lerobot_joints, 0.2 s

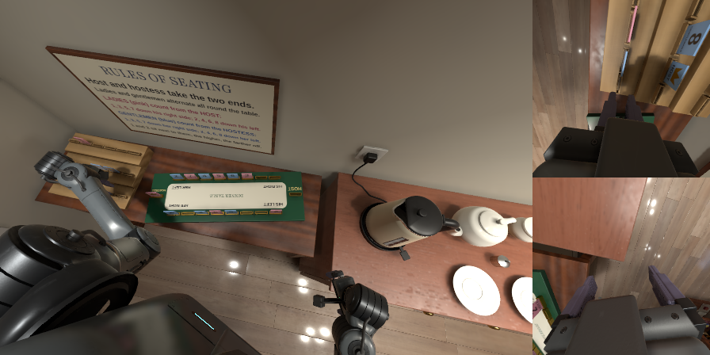R joints -28 13 -17 132 16 -102 49, 252 -204 936, 0 0 -100, -69 -73 0, 94. L joints -2 11 78 91 20 -102 14, 85 691 911, 0 -1 -100, 93 38 0, 20. Torso joints 566. Base. Camera 207 31 1674, 31 20 -93, 55 -84 0
{"right_j1.pos": -27.6, "right_j2.pos": 13.4, "right_j3.pos": -17.0, "right_j4.pos": 132.1, "right_j5.pos": 15.7, "right_j6.pos": -102.4, "right_j7.pos": 49.2, "right_grip.pos": 100, "left_j1.pos": -1.7, "left_j2.pos": 10.7, "left_j3.pos": 78.4, "left_j4.pos": 90.8, "left_j5.pos": 19.8, "left_j6.pos": -102.1, "left_j7.pos": 14.2, "left_grip.pos": 21, "t1.pos": 566.0, "forward.pos": 0.0, "left.pos": 0.0, "turn_left.pos": 0.0}

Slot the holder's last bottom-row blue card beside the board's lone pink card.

{"right_j1.pos": -27.6, "right_j2.pos": 13.4, "right_j3.pos": -17.0, "right_j4.pos": 132.1, "right_j5.pos": 15.7, "right_j6.pos": -102.4, "right_j7.pos": 49.2, "right_grip.pos": 100, "left_j1.pos": -0.9, "left_j2.pos": 16.2, "left_j3.pos": 81.7, "left_j4.pos": 83.4, "left_j5.pos": 18.3, "left_j6.pos": -99.9, "left_j7.pos": 11.6, "left_grip.pos": 21, "t1.pos": 566.0, "forward.pos": 0.1, "left.pos": 0.2, "turn_left.pos": 0.0}
